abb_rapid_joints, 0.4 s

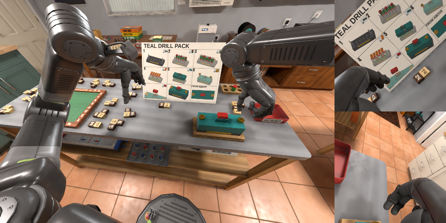R joints 132 13 -125 84 115 -107 159, 493 -157 101, 0 0 -100, -26 -96 0, 35, tips 15 22 124, 24 72 125, 6 72 125, -10 40 66, -21 39 60. L joints 80 53 -30 127 72 -116 54, 421 256 166, -1 0 -100, -100 0 1, 96, tips 15 12 123, 21 -106 124, 4 -106 125, -13 -107 122, -28 -104 102. Torso joints 208. Base. Head 18 40. Camera 138 28 412, 64 24 -73, 31 -95 -4
T_ROB_R: MoveAbsJ [132.1,13.0,-124.7,83.6,115.4,-107.4,159.2], vmax, fine, tool0;
T_ROB_R: g_MoveTo 34.8;
T_ROB_R: Set_thumb [14.9,21.8,124.1];
T_ROB_R: Set_index [23.6,71.6,125.2];
T_ROB_R: Set_middle [6.0,71.8,125.2];
T_ROB_R: Set_ring [-9.5,39.9,65.7];
T_ROB_R: Set_little [-21.3,39.0,59.7];
T_ROB_L: MoveAbsJ [79.8,53.4,-30.4,127.3,71.9,-115.6,53.6], vmax, fine, tool0;
T_ROB_L: g_MoveTo 96.0;
T_ROB_L: Set_thumb [15.1,12.0,123.1];
T_ROB_L: Set_index [21.1,-105.7,124.2];
T_ROB_L: Set_middle [4.0,-106.2,125.3];
T_ROB_L: Set_ring [-12.5,-106.9,121.6];
T_ROB_L: Set_little [-28.1,-104.4,102.2];
Set_torso [208.3];
Set_base [0.0,0.0,0.0];
Set_head [18.0,40.1];

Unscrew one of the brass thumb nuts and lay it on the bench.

T_ROB_R: MoveAbsJ [131.5,13.0,-124.9,84.1,115.2,-106.7,159.8], vmax, fine, tool0;
T_ROB_R: g_MoveTo 35.3;
T_ROB_R: Set_thumb [15.2,21.3,124.4];
T_ROB_R: Set_index [23.9,71.9,124.7];
T_ROB_R: Set_middle [6.8,72.2,125.3];
T_ROB_R: Set_little [-21.0,38.3,59.8];
T_ROB_L: MoveAbsJ [79.7,53.4,-30.4,127.2,71.8,-115.5,53.6], vmax, fine, tool0;
T_ROB_L: Set_thumb [15.0,12.0,123.1];
Set_base [-0.1,0.0,0.0];
